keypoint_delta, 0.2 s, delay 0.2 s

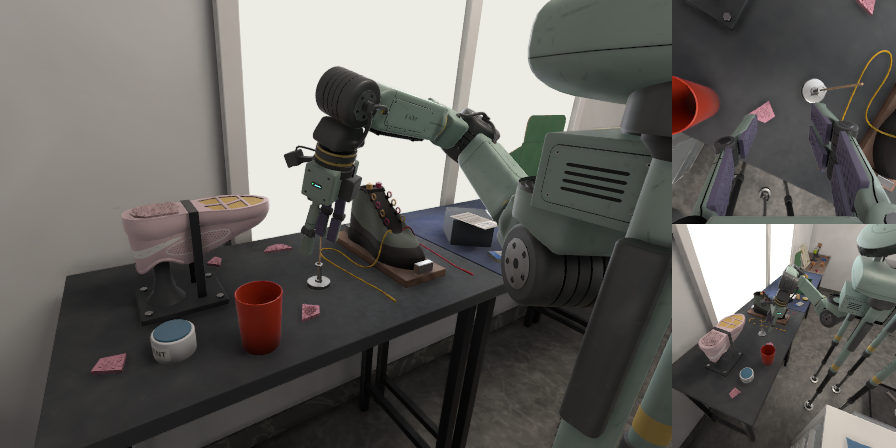R -26 240 587, -17 96 23, 48 -12 87, 56. Base. Camera 383, 1 34 94, 100 -3 0

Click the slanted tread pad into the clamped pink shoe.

R474558494541505448509512482 B500500500
